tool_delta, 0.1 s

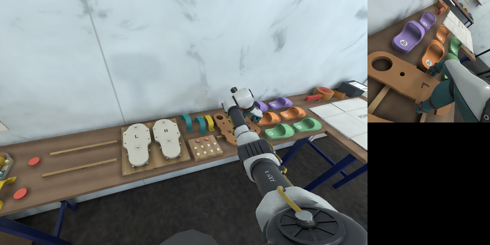R 376 581 625, 0 100 0, 95 0 31, 81, tips 15 -1 126, 24 94 127, 6 96 125, -10 41 60, -21 40 55. Base. Head -30 40. Camera 614, 2 69 72, 100 -3 0

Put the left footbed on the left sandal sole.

R501493466500500497483t501513501i499496500m500490499r500501498l500501498 B500500500 E501500
